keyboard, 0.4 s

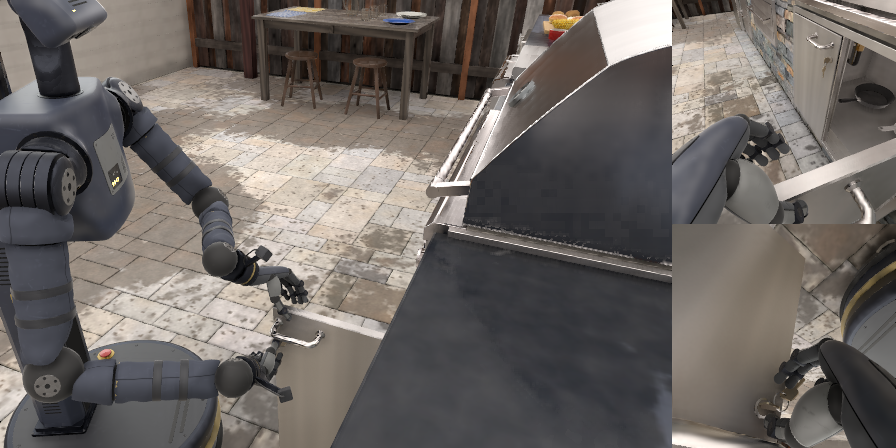R -120 842 911, 33 -3 94, -17 98 9, 35, tips 15 22 124, 24 71 126, 7 74 126, -10 40 64, -22 39 58. L -80 753 957, 49 84 -23, -43 0 -90, 55, tips 15 -12 124, 21 -82 126, 4 -82 126, -13 -82 122, -27 -84 109. Camera 1375, 1 49 87, 100 -2 0

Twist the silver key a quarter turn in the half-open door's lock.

R> a13 s29 x2 ring 0 1 1 little 1 0 1 L> a24 r38 w11
